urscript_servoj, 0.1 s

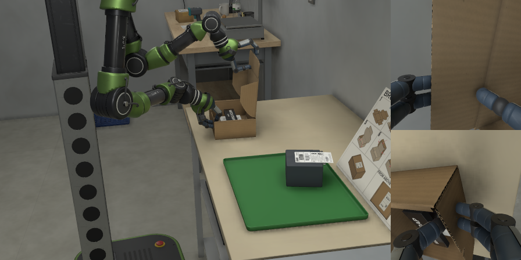R joints -45 -24 109 -56 -46 -84, 390 -11 875, 40 33 -85, -90 30 -31, 0, tips 0 -8 144, 12 8 145, -12 8 146. L joints -19 4 119 -4 -100 8, 595 73 1082, 88 -15 -46, -45 8 -89, 48, tips 0 33 129, 12 -31 131, -12 -32 131. Torso joints 724. Base. Camera -58 -1780 1589, 19 91 -38, 97 -23 -5
servoj([-0.7930, -0.4162, 1.9099, -0.9764, -0.7966, -1.4717]) # right
rq_move(255) # right
set_thumb([0.000, -0.008, 0.144]) # right
set_index([0.012, 0.008, 0.145]) # right
set_middle([-0.012, 0.008, 0.146]) # right
servoj([-0.3292, 0.0638, 2.0792, -0.0619, -1.7483, 0.1361]) # left
rq_move(159) # left
set_thumb([0.000, 0.033, 0.129]) # left
set_index([0.012, -0.031, 0.131]) # left
set_middle([-0.012, -0.032, 0.131]) # left
set_torso([0.724])
set_base([0.000, 0.000, 0.0000])

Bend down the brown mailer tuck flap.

servoj([-0.7926, -0.4153, 1.9012, -0.9825, -0.7959, -1.4663]) # right
set_thumb([0.000, 0.013, 0.132]) # right
set_index([0.012, -0.008, 0.139]) # right
set_middle([-0.012, -0.009, 0.137]) # right
servoj([-0.3369, -0.0124, 2.0961, -0.0738, -1.6193, 0.1460]) # left
rq_move(158) # left
set_thumb([0.000, 0.033, 0.130]) # left
set_index([0.012, -0.032, 0.130]) # left
set_middle([-0.012, -0.031, 0.131]) # left
set_base([0.000, 0.000, -0.0002])
